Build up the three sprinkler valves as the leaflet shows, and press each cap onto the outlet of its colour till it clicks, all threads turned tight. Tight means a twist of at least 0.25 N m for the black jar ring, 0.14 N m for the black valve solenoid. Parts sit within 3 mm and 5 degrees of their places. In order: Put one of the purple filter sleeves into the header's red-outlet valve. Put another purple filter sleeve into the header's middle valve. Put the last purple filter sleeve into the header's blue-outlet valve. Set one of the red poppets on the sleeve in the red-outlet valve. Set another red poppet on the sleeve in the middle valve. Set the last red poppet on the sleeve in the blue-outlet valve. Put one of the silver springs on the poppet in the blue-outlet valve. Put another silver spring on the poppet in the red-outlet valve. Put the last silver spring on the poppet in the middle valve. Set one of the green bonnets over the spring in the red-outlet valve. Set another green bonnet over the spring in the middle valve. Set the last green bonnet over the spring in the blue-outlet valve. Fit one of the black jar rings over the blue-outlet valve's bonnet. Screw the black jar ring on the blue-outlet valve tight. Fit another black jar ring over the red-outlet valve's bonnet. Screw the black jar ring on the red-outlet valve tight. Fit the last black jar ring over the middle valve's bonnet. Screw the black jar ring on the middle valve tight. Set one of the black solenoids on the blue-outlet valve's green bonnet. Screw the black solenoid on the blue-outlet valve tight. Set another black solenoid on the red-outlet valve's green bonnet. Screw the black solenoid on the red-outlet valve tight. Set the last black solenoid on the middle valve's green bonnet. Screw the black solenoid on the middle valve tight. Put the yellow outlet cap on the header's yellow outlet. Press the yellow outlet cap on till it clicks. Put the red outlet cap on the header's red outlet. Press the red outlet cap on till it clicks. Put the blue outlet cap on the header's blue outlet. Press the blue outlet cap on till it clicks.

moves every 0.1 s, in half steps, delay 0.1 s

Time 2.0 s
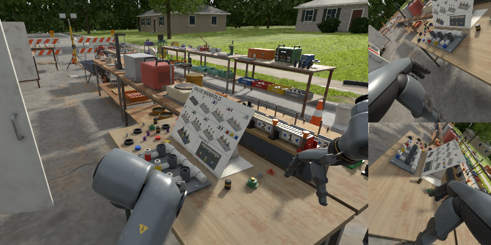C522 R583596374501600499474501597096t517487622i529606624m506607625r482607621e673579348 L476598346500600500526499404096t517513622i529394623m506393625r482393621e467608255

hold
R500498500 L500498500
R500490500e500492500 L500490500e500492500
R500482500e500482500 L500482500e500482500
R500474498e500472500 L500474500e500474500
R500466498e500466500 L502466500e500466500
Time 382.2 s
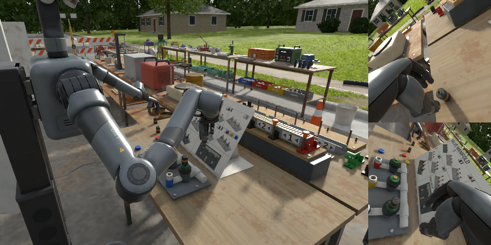C522 R524600454499600500499500600037t516520623i526574624m506574625r487540566e475582365 L441642637499600500431499427040t517481623i526425624m506425624r487460567e363549570

R558460471500478500500
R543478478500482502500
R524492487500490500500
R507498497
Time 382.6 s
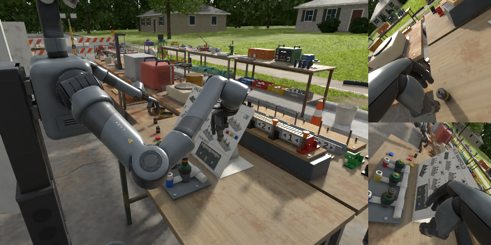C522 R534594449499600501485499599037t516520623i526574624m506574625r487540566e481577368 L441642637499600500431499427040t517481623i526425624m506425624r487460567e363549570

hold
hold
hold
Le493514497
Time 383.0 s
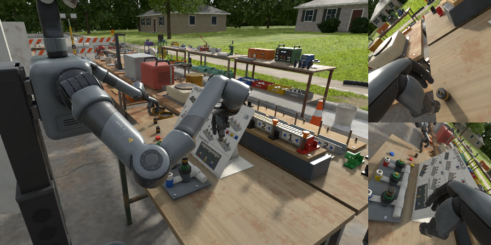C522 R534594449500600500485500599037t516520623i526574624m506574625r487540566e481577368 L441642637499600500431500428040t517481623i526425624m506425624r487460567e363549570

Le487530494
Le484538491
Le486540490
Le488538490
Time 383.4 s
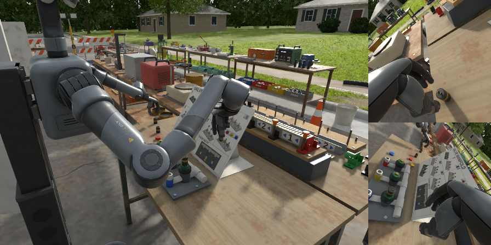C522 R534594449499600500486500599037t516520623i526574624m506574625r487540566e481577368 L441642637499600500431499427040t517481623i526425624m506425624r487460567e360556568

L502498500e489544486
Le490548481
L498500500e494548481
Le498548480
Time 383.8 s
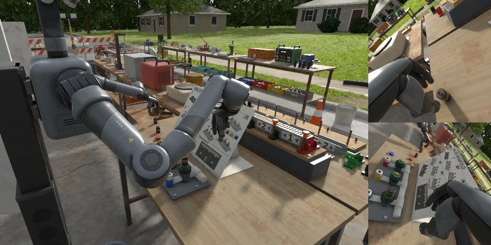C522 R534594449499600500486500599037t516520623i526574624m506574625r487540566e481577368 L441642637499600500431499427040t517481623i526425624m506425624r487460567e358566565

Le502550477
L500500502e508552476
Le513552473
L500498500e517552470
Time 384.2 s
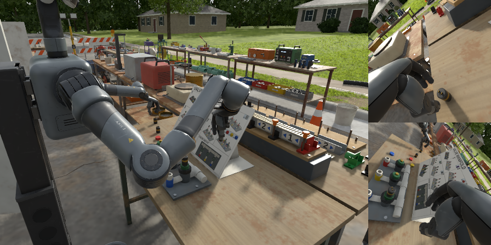C522 R534594449499600500486500599037t516520623i526574624m506574625r487540566e481577368 L441642637499600500431499427040t517481623i526425624m506425624r487460567e360578560

Le523550469
R500500500 L498500500e529546468
Le534542467
Le539538468
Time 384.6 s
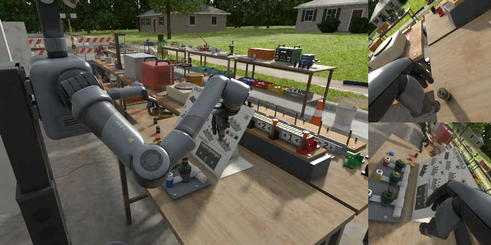C522 R534594449500600500486500599037t516520623i526574624m506574625r487540566e481577368 L441642637499600500431499427040t517481623i526425624m506425624r487460567e366588553

L500500500e539534470
Le525520481
hold
hold
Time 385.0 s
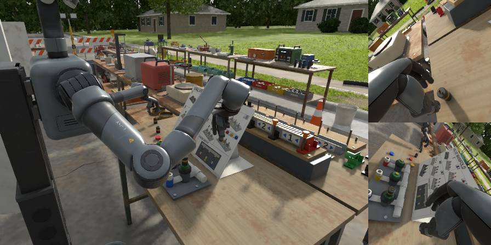C522 R534594449499600500486500599037t516520623i526574624m506574625r487540566e481577368 L441642637499600500431499428040t517481623i526425624m506425624r487460567e371593549

hold
hold
L512516498
L522532496
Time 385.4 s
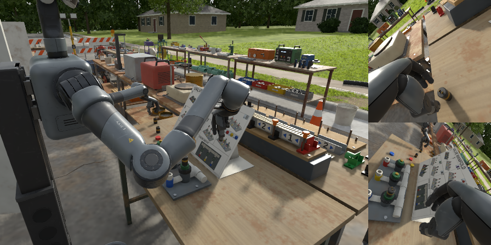C522 R534594449500600500486500599037t516520623i526574624m506574625r487540566e481577368 L442643637499600500431499428040t517481623i526425624m506425624r487460567e372593548

L518542497
L506546501502502500500
L502540502
L500530500
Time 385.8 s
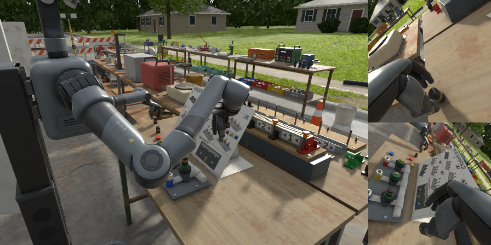C522 R534594449499600500486500599037t516520623i526574624m506574625r487540566e481577368 L444653636499600500430500428040t517481623i526425624m506425624r487460567e376593548

L500518498
hold
hold
hold
Lt500495500i500504500m500505500
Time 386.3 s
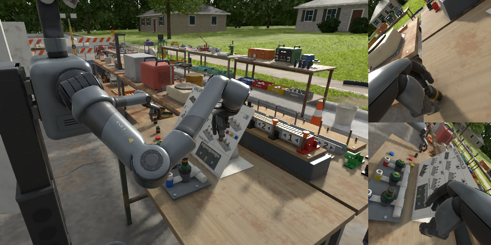C522 R534594449499600500486500599037t516520623i526574624m506574625r487540566e481577368 L444655636499600500430500428040t517481623i526425624m506425624r487460567e377593547

hold
Li500504500m500505500
Lt500496500i500504500m500505500
Lt500497500i500504500m500505500
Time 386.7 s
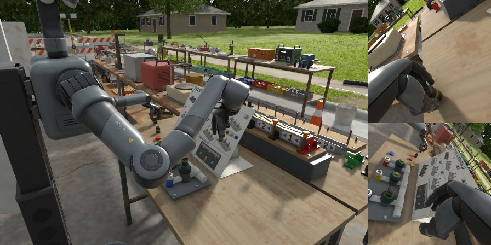C522 R534594449499600500486500599037t516520623i526574624m506574625r487540566e481577368 L444655636499600500430500428029t517476623i526430624m506431624r487460567e377593547

Lt500496500i500504500m500505500
Lt500496500i500504500m500505500
Lt500501500i500504500m500500499
Li500504500m500499500
